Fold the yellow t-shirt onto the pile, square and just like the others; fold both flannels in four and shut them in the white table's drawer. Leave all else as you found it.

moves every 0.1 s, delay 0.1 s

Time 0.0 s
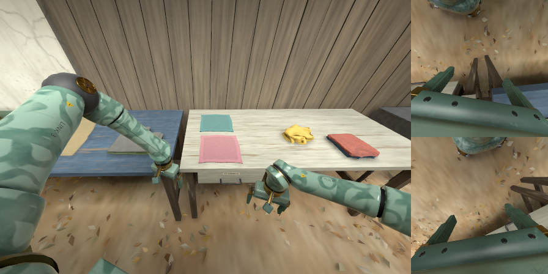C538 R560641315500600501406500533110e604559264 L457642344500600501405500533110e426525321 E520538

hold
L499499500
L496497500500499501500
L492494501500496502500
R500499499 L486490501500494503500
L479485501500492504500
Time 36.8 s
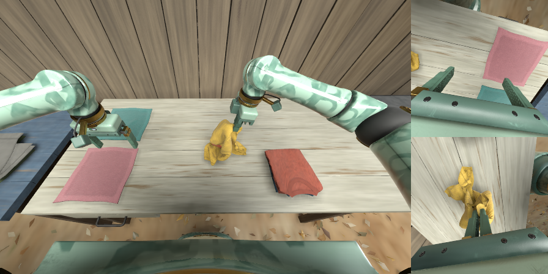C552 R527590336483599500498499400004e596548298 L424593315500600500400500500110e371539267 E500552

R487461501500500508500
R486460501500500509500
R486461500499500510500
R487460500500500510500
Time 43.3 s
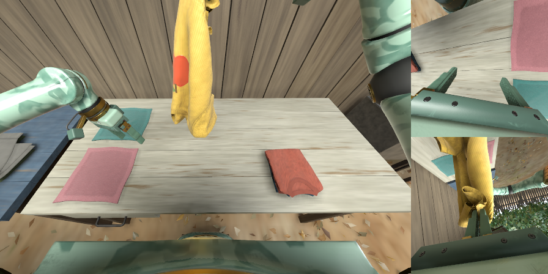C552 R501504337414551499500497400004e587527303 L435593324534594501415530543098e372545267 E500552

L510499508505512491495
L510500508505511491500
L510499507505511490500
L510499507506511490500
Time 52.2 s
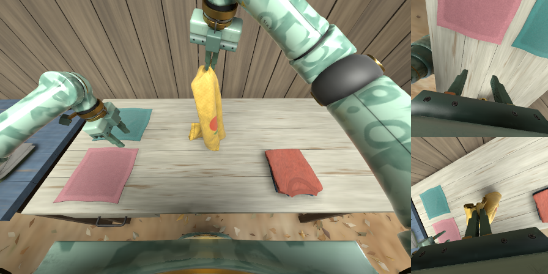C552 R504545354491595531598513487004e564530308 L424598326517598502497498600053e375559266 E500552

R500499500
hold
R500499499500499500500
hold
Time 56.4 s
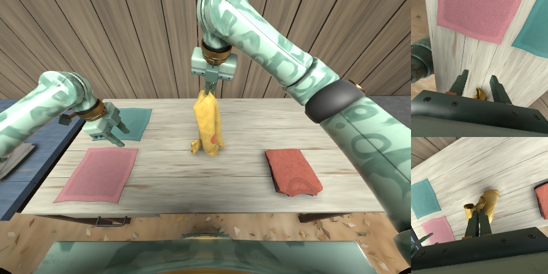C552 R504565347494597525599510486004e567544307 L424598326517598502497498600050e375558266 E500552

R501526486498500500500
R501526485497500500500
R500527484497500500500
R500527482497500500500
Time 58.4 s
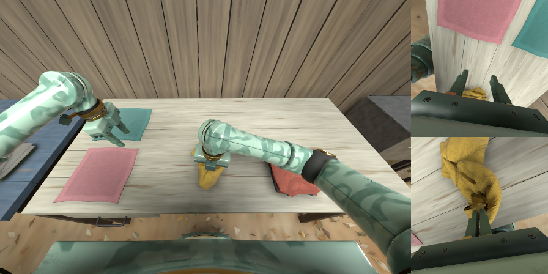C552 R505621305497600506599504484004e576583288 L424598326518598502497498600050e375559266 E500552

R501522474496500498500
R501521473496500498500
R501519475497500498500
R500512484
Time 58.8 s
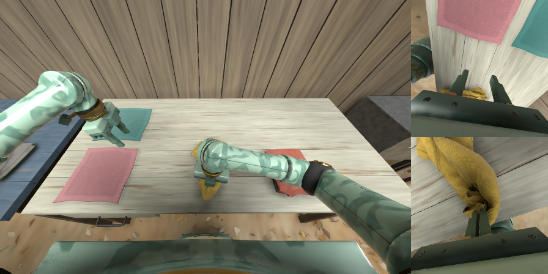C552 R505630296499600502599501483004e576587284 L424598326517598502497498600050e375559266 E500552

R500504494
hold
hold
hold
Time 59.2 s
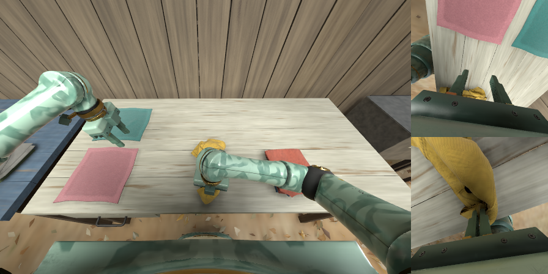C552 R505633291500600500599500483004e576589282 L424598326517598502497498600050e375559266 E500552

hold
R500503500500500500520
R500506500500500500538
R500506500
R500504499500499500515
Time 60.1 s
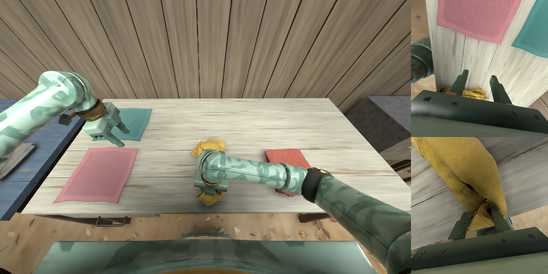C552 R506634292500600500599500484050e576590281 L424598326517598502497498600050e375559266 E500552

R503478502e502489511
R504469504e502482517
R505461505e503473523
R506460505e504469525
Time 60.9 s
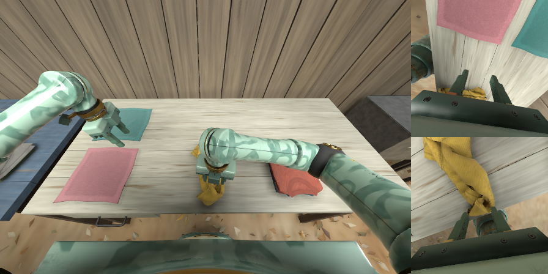C552 R508616294500600500599500484050e578577292 L424598326517598502497498600050e375559266 E500552

hold
hold
R504499507500506500500 L507501502500500501500
R508498515500513500500 L513503505500500502500
R510498519500516500500 L516505506500500502500
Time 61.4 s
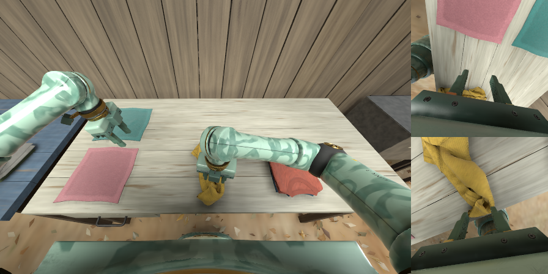C552 R510615297500600499597499475050e580576293 L426599327516599502497498600050e377559268 E500552

R510497519500516500500 L516505506500500502500
R509497518500515500500 L515504505500500502500
R509498518500515500500 L514504505500500502500
R509498519500516500500 L515504506
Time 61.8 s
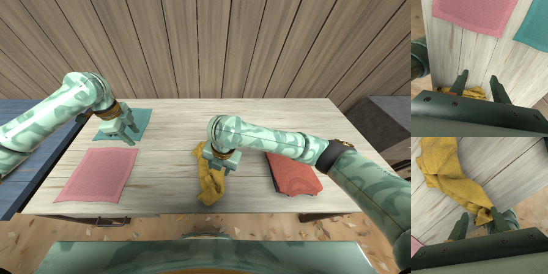C552 R514614306500600499588500453050e583573293 L433601329513599502497499600050e381561273 E500552

R509498519501516500500 L515504506500499502500
R510498518501515500500e505498499 L515505505
R510498517500515500500 L515504506501500502500
R509498518500515500500 L515504505
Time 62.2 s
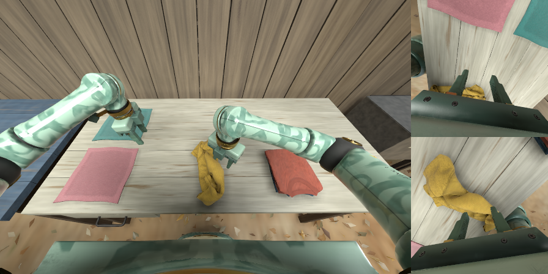C552 R518614313500600500575500434050e586571293 L439603332510599502496498600050e386563278 E500552

R509497519500516500500 L515504505500500502500
R509497518500515500500 L515504506500500502500e515506511
R510497518500515500500 L516504506500500502500
R510498518500515500500 L515505505500500502500
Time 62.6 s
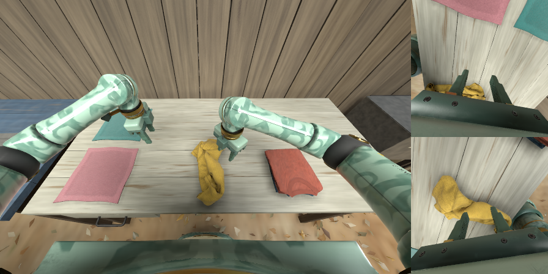C552 R522613322500600499558500419050e587568294 L446605335507600501497499600050e392565283 E500552

R509498518500516500500 L515504505501500502500
R509498518500516499500 L515504506501500502500
R509497519501515499500 L515504506500500502500
R509498518501515500500 L515504506
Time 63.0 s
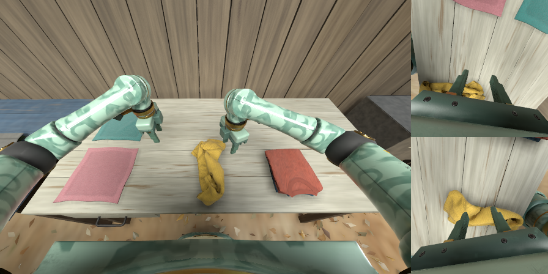C552 R526612330500600499538499407050e588566295 L452607337504600502497498600050e398566287 E500552

R510498518500515500500e500499501 L515504505500500502500
R510497518500516500500 L515504505
R509497518500516500500 L515504505501500502500
R509497519500515500500 L515504506
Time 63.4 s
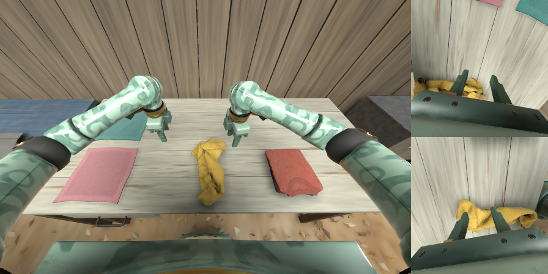C552 R529611336500600499518499402050e588565296 L458609339502600501497499600050e403566290 E500552

R508498517500514500500 L514504505500500502500
R505499510501509500500 L509502503
R502499503
hold
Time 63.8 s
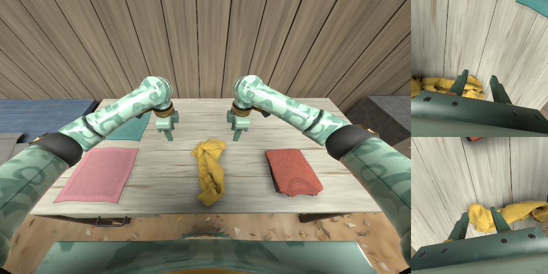C552 R532610342500600500501500400050e587563297 L462610341499600501497499600050e409567293 E500552

hold
hold
hold
R498500502501508500500 L500500499
R495500504501516500500
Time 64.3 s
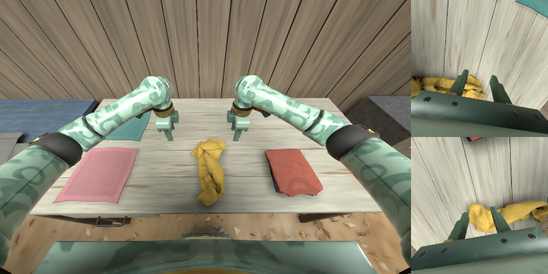C552 R532610342500600500501500400050e588563297 L462610341500600502497498600050e409567293 E500552

R493500506502518500500
R494500506502518500500
R495500505502518501500
R494500504502518501497
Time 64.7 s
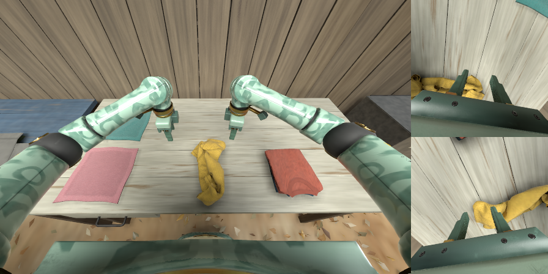C552 R530611345500600503473503404050e585562298 L462610341500600502497498600050e409567293 E500552

R494501504502518501500
R494501505502517501500
R495501505502517501500
R495502504502516501500
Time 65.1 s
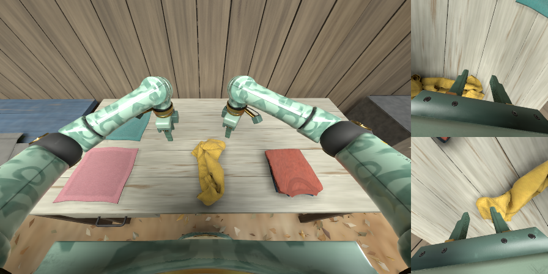C552 R528611347500600505452505413047e584562299 L462610341500600502497498600050e409567293 E500552

R495502504502516501500
R495502504502516501500
R495502504502515502500
R495502504502514502500e495505499
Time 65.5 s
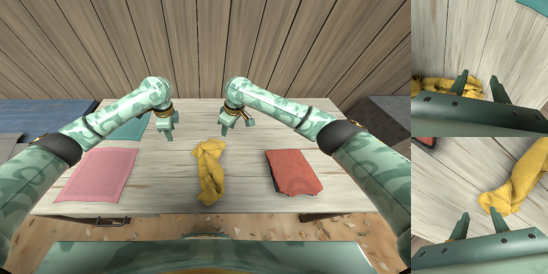C552 R525612349500600508432506427047e582561300 L462610341500600502497498600050e409567293 E500552

R495503504502514502500
R495503504502514501500
R495503503501514501500
R495503503502514502500
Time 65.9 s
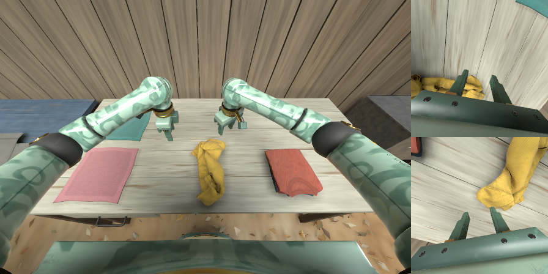C552 R523614351500599511416506445047e579563300 L462610341500600502497498600050e409567293 E500552

R496503503502513502500
R496503503501512502497
R495504504501512502500
R495504503502512502500
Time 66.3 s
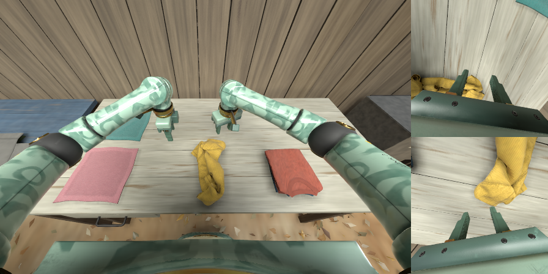C552 R521615353500599513407505463044e577564300 L462610341500600502497498600050e409567293 E500552

R496504503502511501500
R496504502501510502500
R496504502501510502500
R496504502501510502500
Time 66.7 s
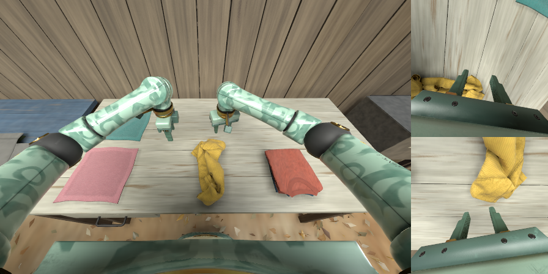C552 R519618354500599516402503479044e575565300 L462610341500600502497498600050e409567293 E500552

R496504502501510502500
R496505503501509501500
R497505502501508501500
R496505502502508502500
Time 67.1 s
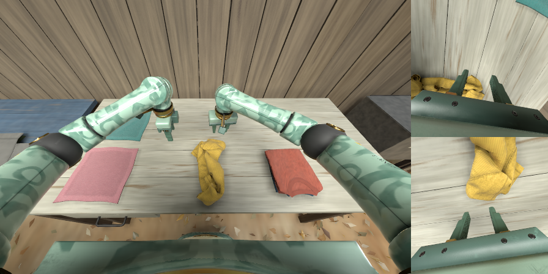C552 R518620355500599517400501493044e573566300 L462610341500600502497498600050e409567293 E500552

R496505502502508502500
R496505501501507501500
R497505501500506501500
R497505501501506501500
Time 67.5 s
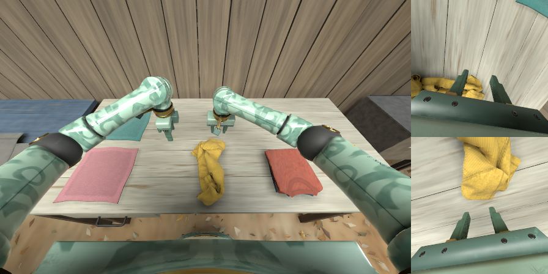C552 R516622356500598519400499504044e571567299 L462610341500600502497498600050e409567293 E500552

R497505501501506501500
R497505501501505501500
R496506501501504501500
R496506501500504501500
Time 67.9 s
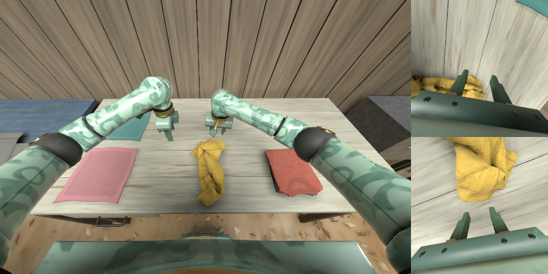C552 R515625357500598520401498512044e569568299 L462610341500600502497498600050e409567293 E500552

R497506500500504501500
R498505500501503501500
R497506500501502501500
R497506500500502500500
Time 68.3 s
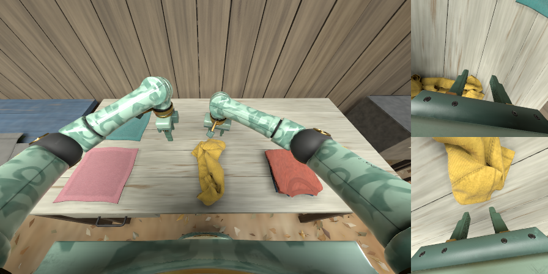C552 R514627357500598520401496517044e568569299 L462610341500600502497498600050e409567293 E500552

R497506500500501500500
R498506500
R498506500
R498506500500501500500
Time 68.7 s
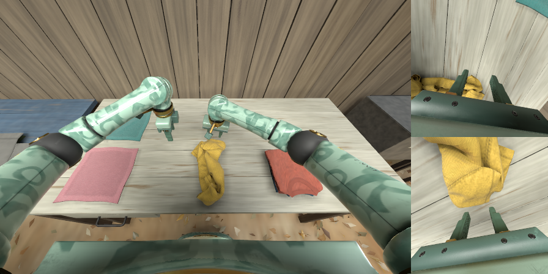C552 R512630357500598520402496518044e566571298 L462610341500600502497498600050e409567293 E500552

R497507499
R497509499
R498510499
R499510499
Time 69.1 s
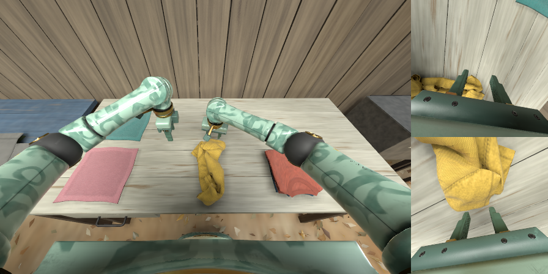C552 R511634357500598520402496519044e564572298 L462610341500600502497498600050e409567293 E500552

R498510499
R498511499
R498511499
R498512499
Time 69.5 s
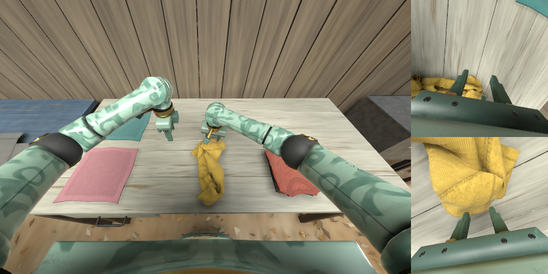C552 R510639357500598520402496519044e562574297 L462610341500600502497498600050e409567293 E500552

R498512499501500500497
R499511499501500500508
R499506499
hold
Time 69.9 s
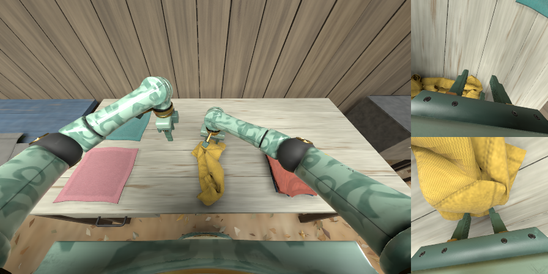C552 R510644357500598521402496519042e560575296 L462610341500600502497498600050e409567293 E500552

hold
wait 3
R500502500
R500504500
R500505499
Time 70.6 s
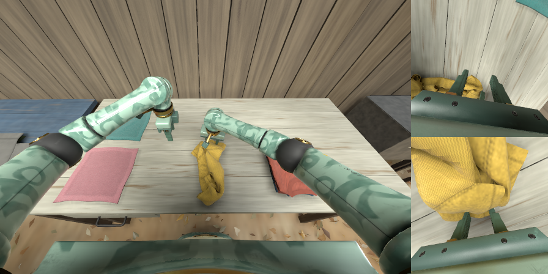C552 R510644357500598521402496519042e559575296 L462610341500600502497498600050e409567293 E500552

R500506499
R500506500499500501497
R500506500499500501508
hold
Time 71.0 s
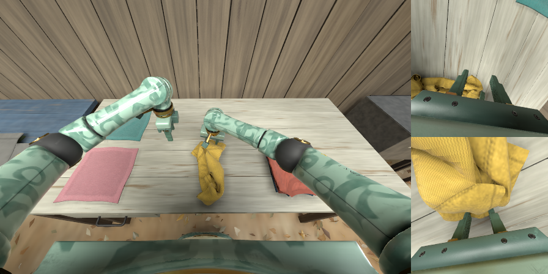C552 R510644357501598520402497519040e559575296 L462610342500600502497498600050e409567294 E500552

hold
R500505499501500501495
hold
hold
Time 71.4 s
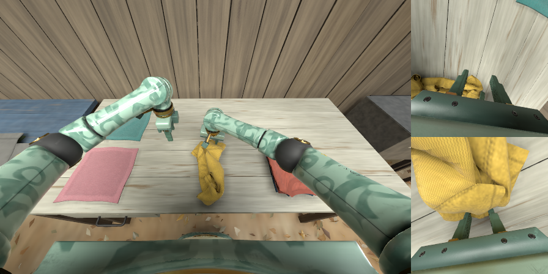C552 R510644357501598521402497519035e559575296 L462610341500600502497498600050e409567293 E500552

hold
R499505499500500502492
hold
hold
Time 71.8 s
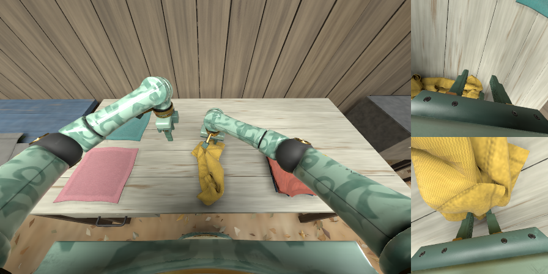C552 R510644357501598521402496519027e559575296 L462610341500600502497498600050e409567293 E500552

hold
R499505499499500501491
hold
R500505499500500501503
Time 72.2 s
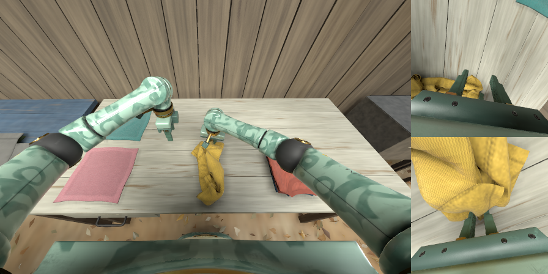C552 R510644357501598520402497519019e559575296 L462610341500600502497498600050e409567293 E500552

hold
R501505498500500501490
hold
R500504498
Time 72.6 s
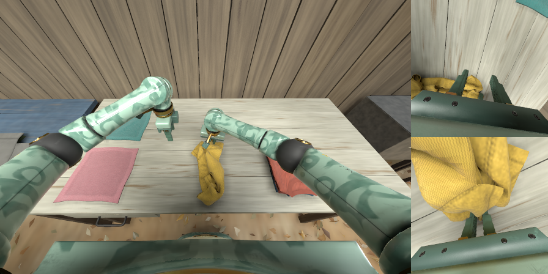C552 R510644357500598521402496518012e560575296 L462610341500600502497498600050e409567293 E500552

hold
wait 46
R499504498499501500494
R499504498499501500494
hold
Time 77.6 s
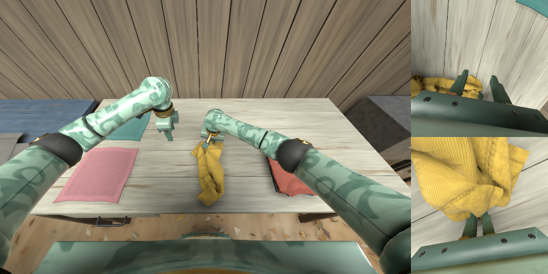C552 R510644357500598521402496519005e560575296 L462610341500600502497498600050e409567293 E500552

R500504498
hold
R500504498500500500490
hold
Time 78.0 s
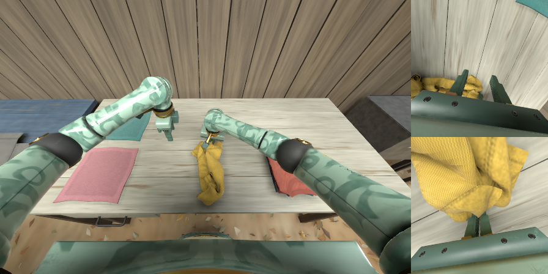C552 R510644356500598521402496519004e560576296 L462610341500600502497498600050e409567293 E500552

hold
hold
R501499498500496500500
R502494498500492499500
R503490499500490498500
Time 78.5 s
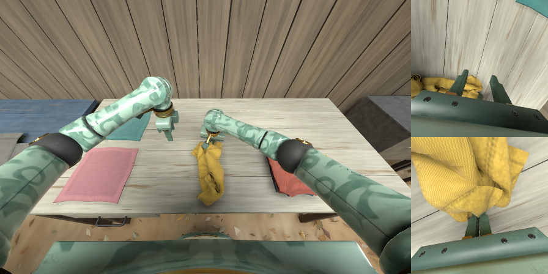C552 R510644356500598521401497515004e561575295 L462610341500600502497498600050e409567293 E500552

R504488500500490498500
R503488500500490498500
R503488500500490498500
R503487500500490498500
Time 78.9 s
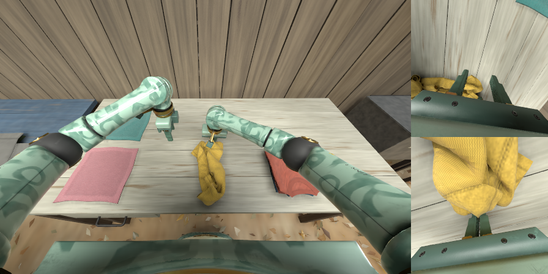C552 R511639356500598521400500501004e564574297 L462610341500600502497498600050e409567293 E500552

R503489499500491498500
R502493499
R501497500500498499500
R500499500
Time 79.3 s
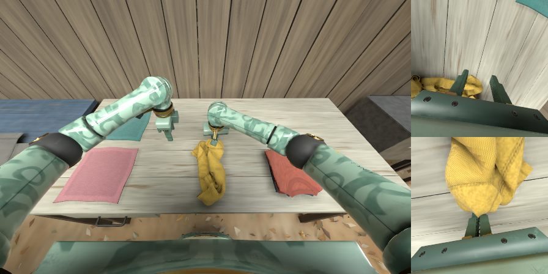C552 R512635356500598521400502491004e566572297 L462610341500600502497498600050e409567293 E500552

hold
hold
R501498498499493499500 L502501500500495500500
R503496496499487498500 L503503500500490499500
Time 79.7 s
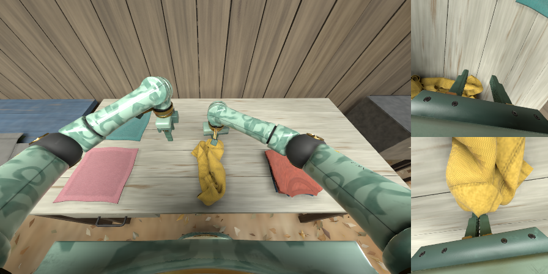C552 R512635356500598520401503487004e566572297 L463611341500600501494498600050e409567293 E500552

R505495496499485497500 L504503500501488499500
R505496496499485497500 L504504499501488500500
R504496495499484497500 L504504499500488500500
R505496495499484497500 L504504499500488499500
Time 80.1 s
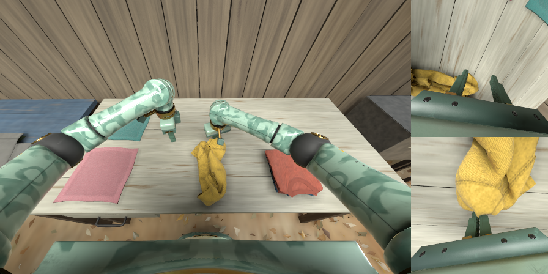C552 R514633354500598519407506465004e569571297 L464613341499600502476498597050e410567294 E500552

R505496496499484497500 L504503500500488499500
R504496496499485497500e505494502 L504503499500488499500e504504500
R504496496499485497500 L504503499500488500500
R505497496499485497500 L504503499500488500500
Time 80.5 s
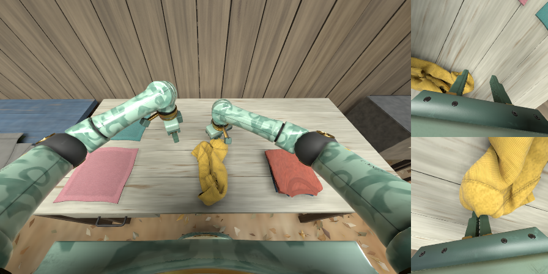C552 R516632353500598518416509447004e571570298 L466614341500600502461498592050e411568294 E500552

R506497497499484497500 L504503500500488499500
R505497497499484497500 L504503500500487499500
R504497496499485497500 L504504500500487500500
R505497497499485497500 L504503500501488500500
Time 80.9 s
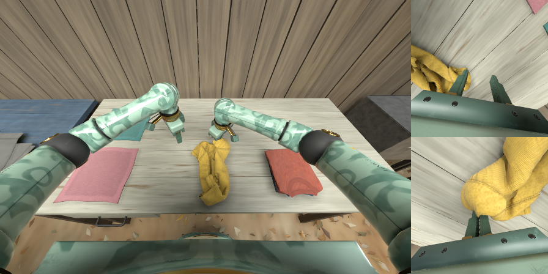C552 R518631351500599516433512427004e574569298 L468616342500600502443499582050e413568294 E500552

R506497497499484498500 L504503499500488499500
R505498497500484498500 L504504499500488499500
R505498497500485498500 L504504499500488500500
R506498498499485497500 L504503500500487500500
